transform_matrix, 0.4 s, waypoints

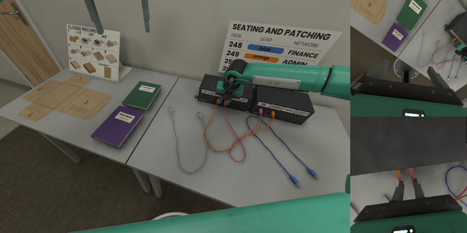R 649 -328 77, 23 -11 -97, -43 -90 0, 26. L 573 69 453, 0 0 -100, 0 -100 0, 110. Base. Camera 133 -11 583, 66 -8 -75, -12 -99 0
right matrix: 0.874 -0.427 0.230 0.649 -0.414 -0.904 -0.106 -0.328 0.253 -0.002 -0.967 0.077; gripper: 0.026
left matrix: 1.000 0.000 -0.002 0.573 0.000 -1.000 0.002 0.069 -0.002 -0.002 -1.000 0.453; gripper: 0.110
base: 0.000 0.000 0.000

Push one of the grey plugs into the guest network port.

right matrix: 0.966 0.033 0.255 0.614 0.031 -0.999 0.013 -0.224 0.255 -0.004 -0.967 0.077
left matrix: 1.000 0.000 -0.001 0.574 0.000 -1.000 0.001 0.070 -0.001 -0.001 -1.000 0.453
